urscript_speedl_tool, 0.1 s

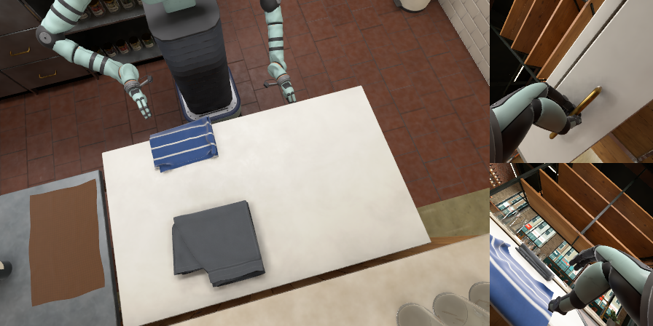R -426 1010 509, 36 58 -73, 26 -81 -52, 66, tips 13 0 104, 18 79 105, 3 79 105. L 180 1195 630, 32 62 -72, -25 78 57, 0, tips 12 -35 103, 17 -41 104, 5 -43 103. Base. Camera 1943, -4 96 28, 100 4 0

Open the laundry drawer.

speedl(in_tool([0.000, 0.000, 0.000, 0.00, 0.00, 0.00]), a=5) # right
rq_move(45) # right
set_thumb([0.000, 0.000, 0.000]) # right
set_index([0.000, 0.000, 0.000]) # right
set_middle([0.000, 0.000, 0.000]) # right
speedl(in_tool([-0.002, 0.017, -0.023, 0.00, 0.00, 0.00]), a=5) # left
rq_move(255) # left
set_thumb([0.000, 0.000, 0.000]) # left
set_index([0.000, 0.000, 0.000]) # left
set_middle([0.000, 0.000, 0.000]) # left
set_base([0.000, 0.000, 0.00])
